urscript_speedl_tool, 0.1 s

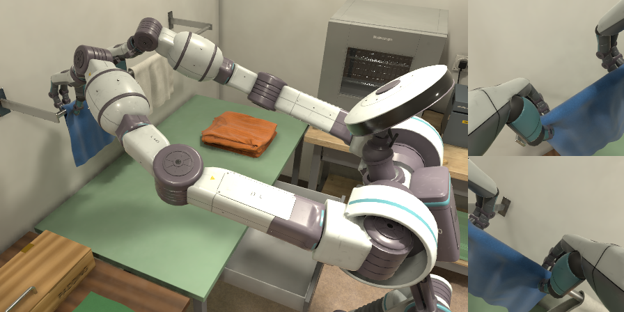R -431 609 1343, -21 97 10, -88 -23 40, 21, tips 22 38 154, 30 79 155, 5 80 155. L -525 615 1152, -20 98 9, 88 22 -42, 19, tips 21 -34 153, 30 -72 155, 6 -73 156. Base. Camera 1938, 1 57 82, 100 -1 0

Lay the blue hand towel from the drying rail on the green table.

speedl(in_tool([0.000, 0.000, 0.000, 0.00, 0.00, 0.00]), a=5) # right
rq_move(240) # right
set_thumb([0.000, 0.000, 0.000]) # right
set_index([0.000, 0.000, 0.000]) # right
set_middle([0.000, 0.000, 0.000]) # right
speedl(in_tool([0.000, 0.000, 0.000, 0.00, 0.00, 0.00]), a=5) # left
rq_move(247) # left
set_thumb([0.000, 0.000, 0.000]) # left
set_index([0.000, 0.000, 0.000]) # left
set_middle([0.000, 0.000, 0.000]) # left
set_base([0.000, 0.000, 0.00])
